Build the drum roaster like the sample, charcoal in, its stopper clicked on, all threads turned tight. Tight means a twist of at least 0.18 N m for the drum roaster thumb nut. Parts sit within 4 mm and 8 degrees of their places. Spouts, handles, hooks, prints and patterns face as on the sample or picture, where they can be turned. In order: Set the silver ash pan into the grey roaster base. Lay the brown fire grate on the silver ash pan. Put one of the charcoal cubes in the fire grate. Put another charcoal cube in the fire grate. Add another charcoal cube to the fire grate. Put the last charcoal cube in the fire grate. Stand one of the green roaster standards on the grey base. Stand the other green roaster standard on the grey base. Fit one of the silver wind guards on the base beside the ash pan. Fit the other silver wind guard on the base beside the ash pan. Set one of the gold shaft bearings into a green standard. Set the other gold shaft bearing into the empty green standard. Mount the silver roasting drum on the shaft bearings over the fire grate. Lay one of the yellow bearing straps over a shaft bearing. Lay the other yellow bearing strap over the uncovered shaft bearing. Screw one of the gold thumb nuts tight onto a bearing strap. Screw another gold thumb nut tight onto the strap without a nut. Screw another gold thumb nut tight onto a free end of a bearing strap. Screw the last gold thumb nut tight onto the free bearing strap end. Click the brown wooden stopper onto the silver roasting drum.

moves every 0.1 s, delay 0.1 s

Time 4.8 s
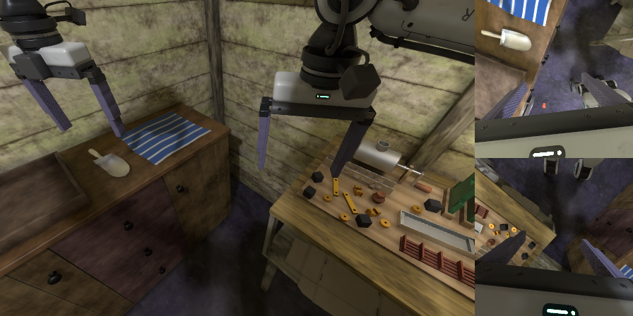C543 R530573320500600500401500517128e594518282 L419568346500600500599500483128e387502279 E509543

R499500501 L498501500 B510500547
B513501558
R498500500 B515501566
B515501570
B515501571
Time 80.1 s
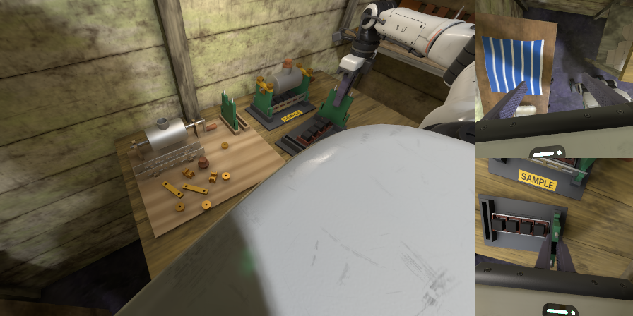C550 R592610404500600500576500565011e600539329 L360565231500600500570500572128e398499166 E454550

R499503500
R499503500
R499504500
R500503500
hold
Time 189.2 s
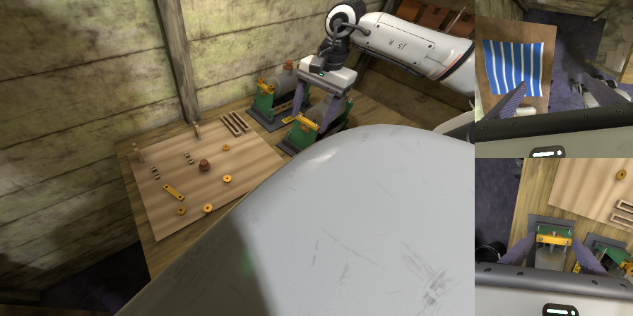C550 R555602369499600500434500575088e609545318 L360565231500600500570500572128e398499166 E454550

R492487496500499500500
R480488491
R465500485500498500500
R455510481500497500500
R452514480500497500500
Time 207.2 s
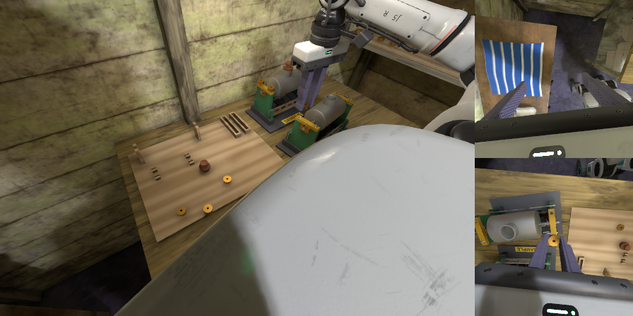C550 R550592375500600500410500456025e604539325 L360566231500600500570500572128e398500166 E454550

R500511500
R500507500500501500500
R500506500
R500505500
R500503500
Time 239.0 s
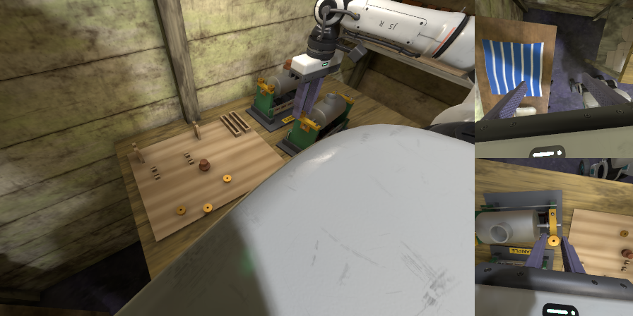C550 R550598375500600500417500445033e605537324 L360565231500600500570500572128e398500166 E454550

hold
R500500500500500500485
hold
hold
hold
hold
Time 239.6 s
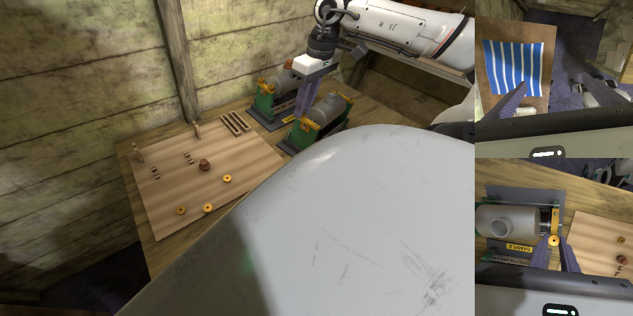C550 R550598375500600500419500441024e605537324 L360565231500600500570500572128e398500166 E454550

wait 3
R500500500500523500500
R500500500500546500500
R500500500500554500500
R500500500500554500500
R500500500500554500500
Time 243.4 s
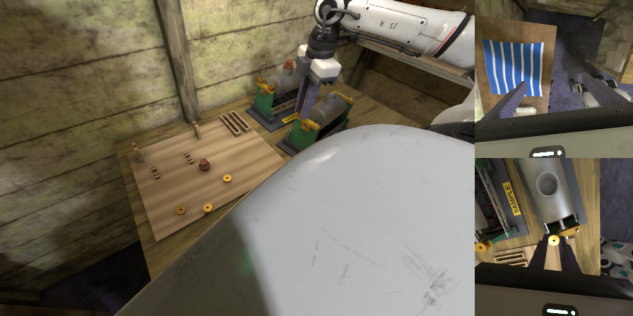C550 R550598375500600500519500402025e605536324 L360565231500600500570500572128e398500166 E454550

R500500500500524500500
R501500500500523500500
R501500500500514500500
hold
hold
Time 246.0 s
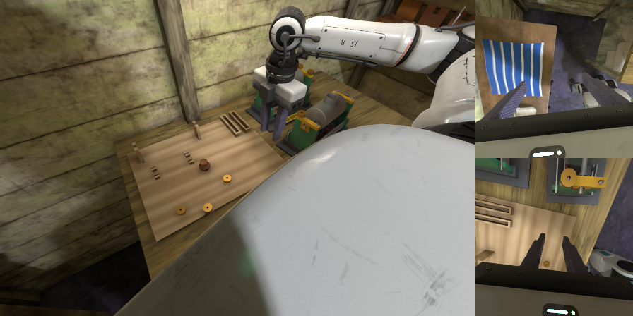C550 R524604358501600500561500421041e595540333 L360565231500600500570500572128e398500166 E454550

R479513487500482501500
R480513486500482500500e485503511
R479513486499482500500
R479512487500482500500
R480513487500482500500
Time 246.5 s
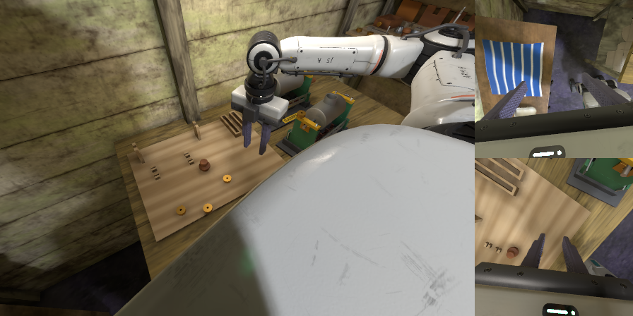C550 R512612350500600500584500446041e586543339 L360565231500600500570500572128e398500166 E454550

R479513487500482501500
R479513486500483501500
R479513486500482500500
R479513487500482500500
R480514487500483500500e480507507
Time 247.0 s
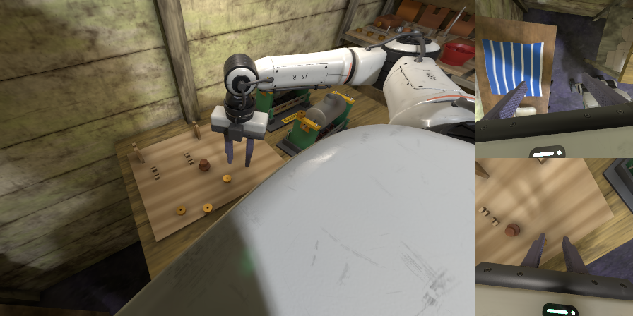C550 R501619343500600500598500478041e576547344 L360565231500600500570500572128e398500166 E454550

R483516489500485500500e482505506
R487517492500489500500
R493512495500494500500
hold
hold
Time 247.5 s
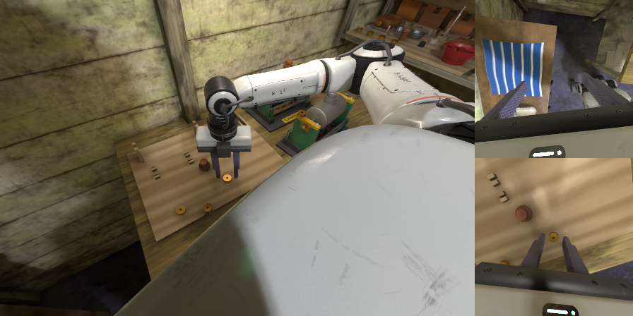C550 R493627338501600500600499502041e567550347 L360565231500600500570500572128e398500166 E454550

hold
hold
R500506500499500501500
R501512500
R501514500
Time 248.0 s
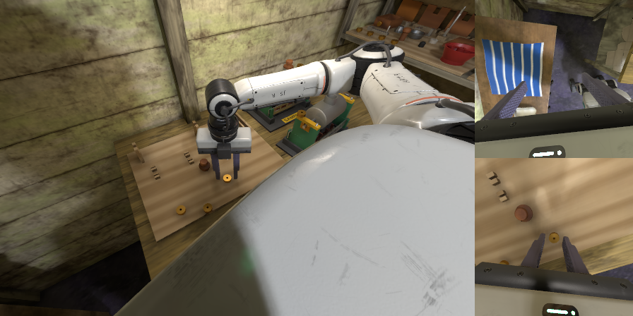C550 R493628338500600500600500502041e567551347 L360565231500600500570500572128e398500166 E454550

R500512500
hold
hold
R500500500
R500500500500500500478
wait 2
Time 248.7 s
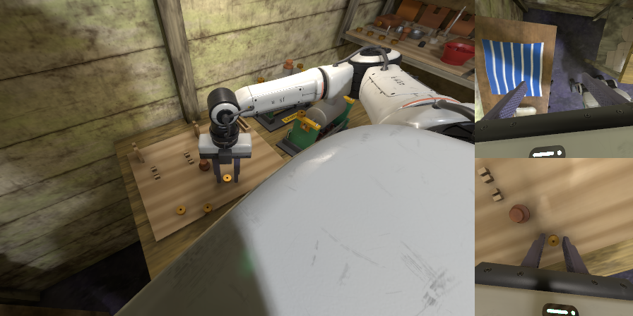C550 R493632338500600500600500502041e567552346 L360565231500600500570500572128e398500166 E454550

hold
hold
hold
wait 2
R500493500
R500480500
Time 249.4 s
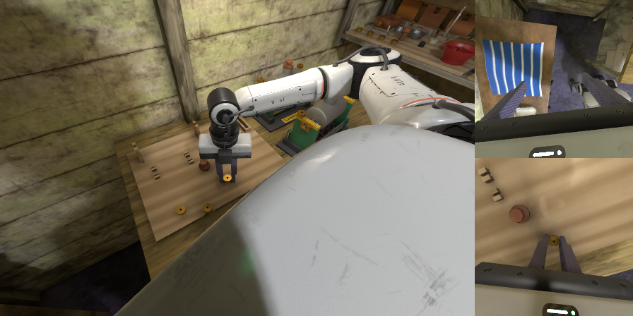C550 R493632338500600500600500502025e567552346 L360565231500600500570500572128e398500166 E454550

R500465500
R501453501
R504450504500496500500
R512453509500491500500
R519462513500486499500
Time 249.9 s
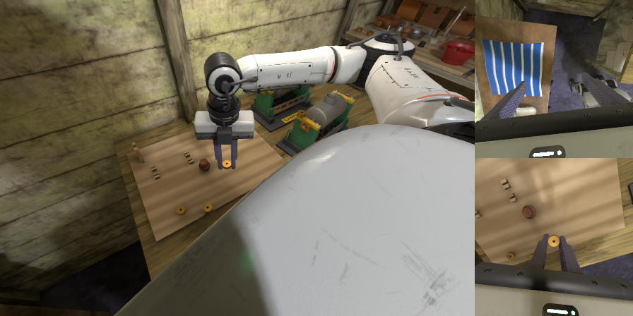C550 R494613339499600500600501504025e569546347 L360565231500600500570500572128e398500166 E454550

R522472516500483499500
R523480518500482500500
R523485518500482500500
R524488517500482499500
R524490518500482499500
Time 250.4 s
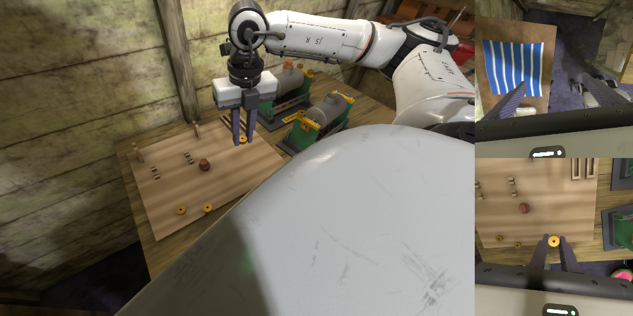C550 R505598347499600500594501534025e580541343 L360565231500600500570500572128e398500166 E454550

R524491518500482500500
R524492518500482500500
R524493518500482500500
R524494518500481500500
R524495518501481500500
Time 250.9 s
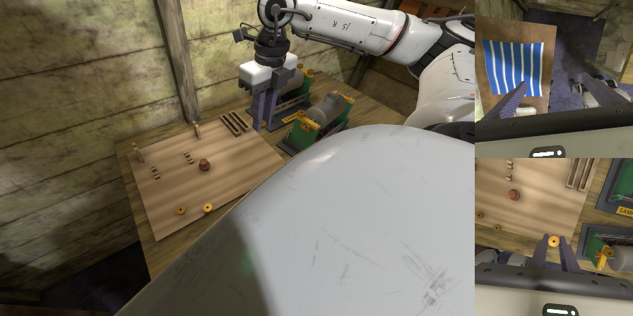C550 R519593357499600499577501564025e590539337 L360565231500600500570500572128e398500166 E454550

R524495517501482500500
R524494517500482499500
R524494518500481499500
R523494518500481500500
R523494518500482500500
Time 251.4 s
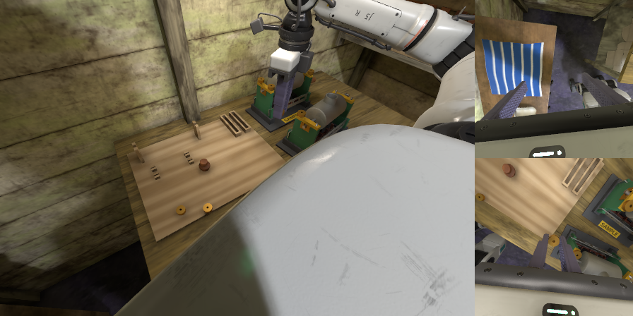C550 R532590366500600499550501587025e597538332 L360565231500600500570500572128e398500166 E454550

R524494518501482500500
R524495518501481500500
R524494517500481500500
R524494517500482500500
R523494518501482500500
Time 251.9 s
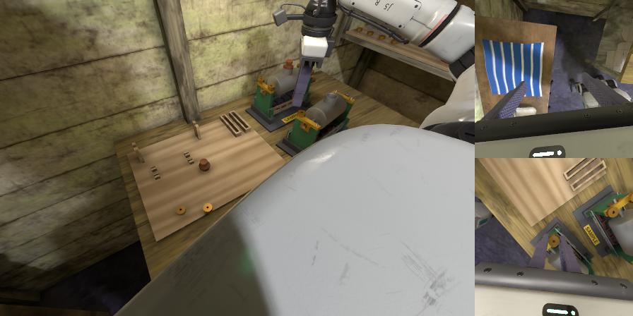C550 R545587376499600499517501599025e600537328 L360565231500600500570500572128e398500166 E454550

R524494518501481499500
R524494518500481499500
R524495518500482500500
R524495518500482500500
R524494518501481499500
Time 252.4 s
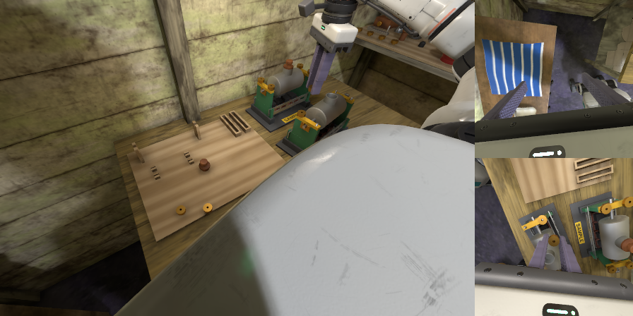C550 R558584386499600499483501598025e601537328 L360565231500600500570500572128e398500166 E454550

R523494517501481500500
R523494517501482500500
R524495518500482499500
R524496518500481499500
R524497518501481500500
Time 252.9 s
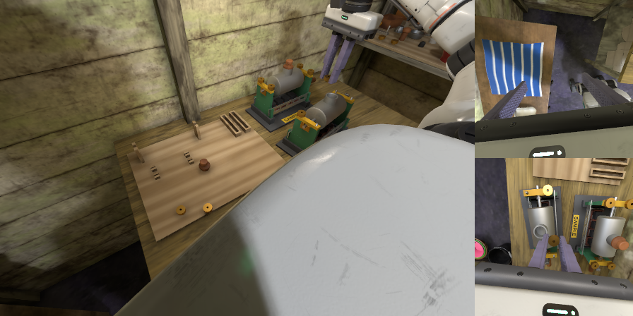C550 R571581395499600499450500587025e599537330 L360565231500600500570500572128e398500166 E454550

R524498518501482500500
R523502518501482499500
R523508518501481499500
R519514515501484499500
R513519510500490500500
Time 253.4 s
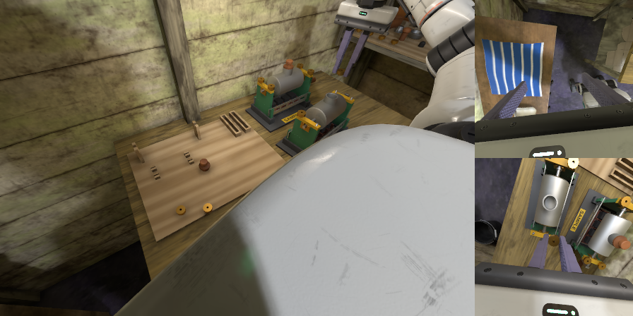C550 R585581405499600499423500564025e593538334 L360565231500600500570500572128e398500166 E454550

R507517506500495499500
R503508502
hold
hold
hold
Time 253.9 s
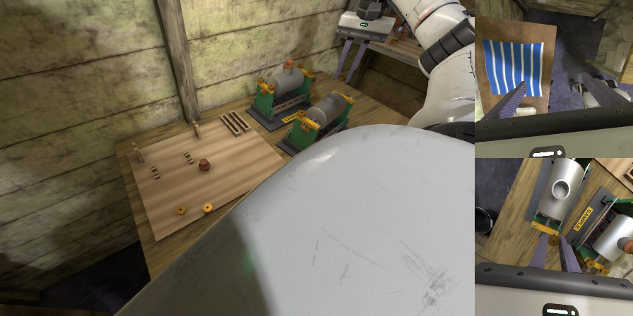C550 R588588408500600499417501556025e592538335 L360565231500600500570500572128e398500166 E454550

hold
R499509500
R499517500
R500519500
R500515500501500501500
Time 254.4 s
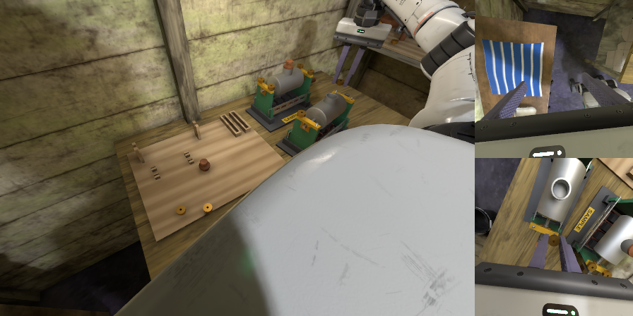C550 R588592408500600499417501556025e593539335 L360565231500600500570500572128e398500166 E454550

R499510500
R500506500
R500506500
R500505500
hold
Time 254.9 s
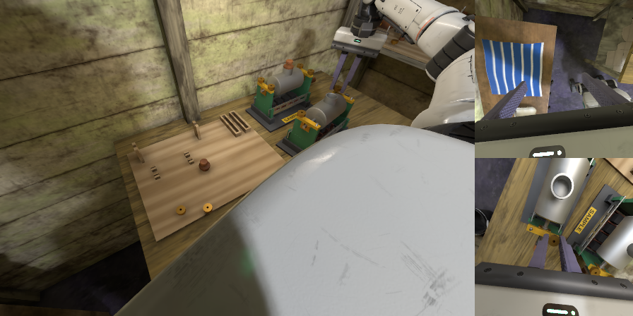C550 R588598408499600500417499556025e595539333 L360565231500600500570500572128e398500166 E454550

hold
R500500500500522500506
R500500500500545500500
R500500500500553500500
R500500500500553500500
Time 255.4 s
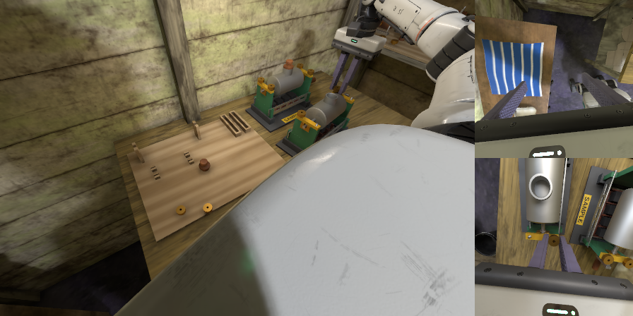C550 R588598408500600500448500586025e595539333 L360565231500600500570500572128e398500166 E454550

R500500500500553500500
R499500500500553500500
R499500500500554500500
R500500500500554500500
R500500500500554501500
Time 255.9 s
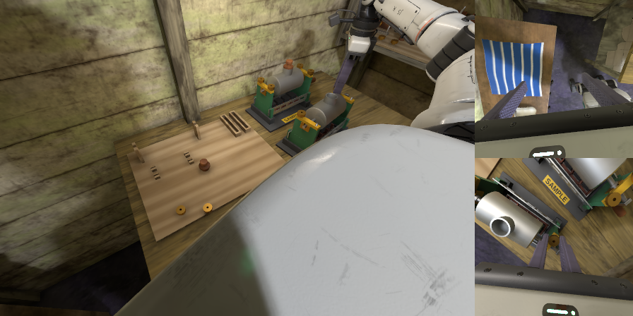C550 R588598408500600500545500589025e595539333 L360565231500600500570500572128e398500166 E454550

R500500500500554500500
R500500500500553500500
R500500500500553500500
R500500500500554500500
R500500500500554500500
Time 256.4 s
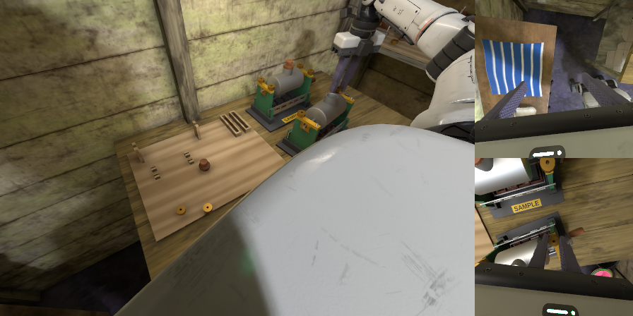C550 R588598408500600500600500510025e595539333 L360565231500600500570500572128e398500166 E454550

R500500500500554500500
R500500500500554500500
R500500500500553500500
R500500500500553500500
R500500500500554500500
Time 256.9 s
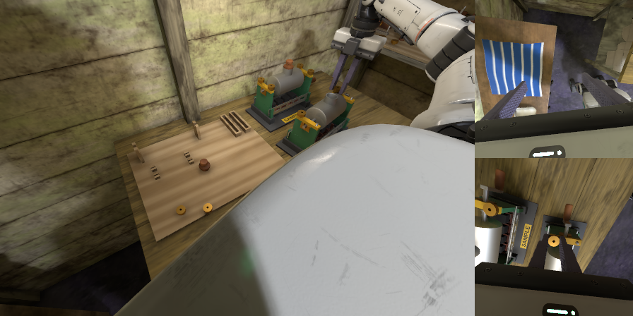C550 R588598408500600500561500421025e595539333 L360565231500600500570500572128e398500166 E454550

R500500500500554500500
R500500500500554500500
R500500500500554500500
R500500500500554500500
R500500500500553500500
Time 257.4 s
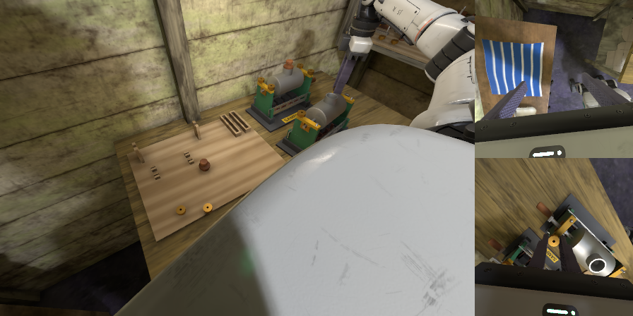C550 R588598408500600500464500407025e595539333 L360565231500600500570500572128e398500166 E454550

R500500500500553500500
R500500500500550500500
R500500500500532500500
hold
hold
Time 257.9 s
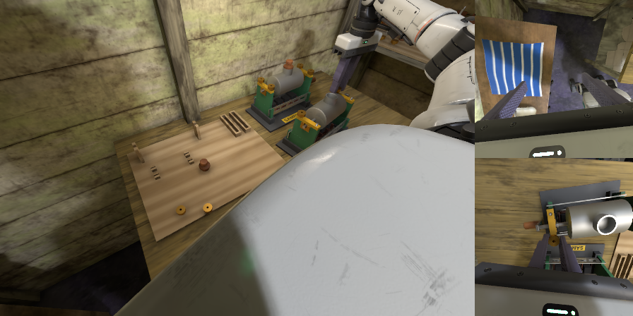C550 R588598408500600500409500459025e595539333 L360565231500600500570500572128e398500166 E454550

R500500500500500500500
R500500500500500500510
R500500500500500500508
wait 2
R500500500500497500500
R500500500500478500500
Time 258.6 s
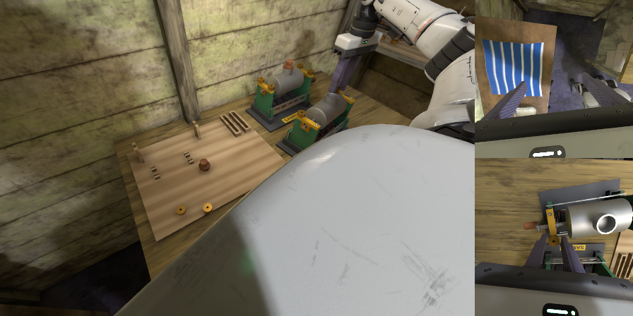C550 R588598408500600500409500459033e595539333 L360565231500600500570500572128e398500166 E454550

R500500500500458500500
R500500500500449500500
R500500500500447500500
R500500500500447500500
R500500500500448500500
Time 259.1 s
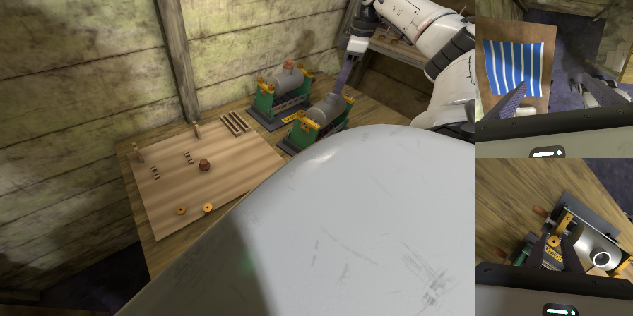C550 R588598408500600500468500405033e595539333 L360565231500600500570500572128e398500166 E454550

R500500500500448500500
R500500500500447500500
R500500500500447500500
R500500500500447500500
R500500500500447501500
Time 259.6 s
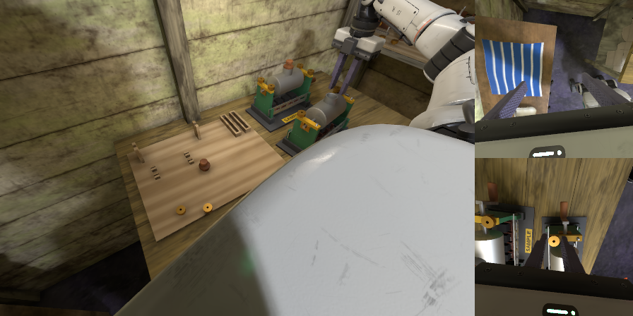C550 R588598408500600500562500421033e595540333 L360565231500600500570500572128e398500166 E454550

R500500500500447501500
R500500501501448500500
R500500501501448500500
R500499500500447500500
R500500500500447500500
